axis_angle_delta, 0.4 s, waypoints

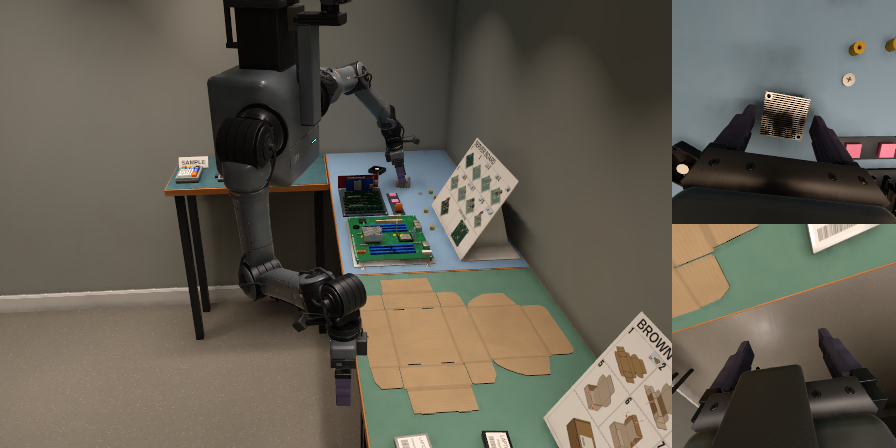R 313 -447 97, 0 0 -100, 24 -97 0, 94. L 201 845 37, 25 5 -97, 18 -98 0, 77. Base. Camera 555 -1302 897, -26 86 -45, 96 28 -1

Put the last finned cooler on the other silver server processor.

right position: 0.0 0.0 0.0; rotation: 0.52 -0.26 -0.81 0.5
left position: 0.3 0.1 -1.2; rotation: 0.24 -0.14 -0.96 0.5
base: 0.0 0.0 0.0
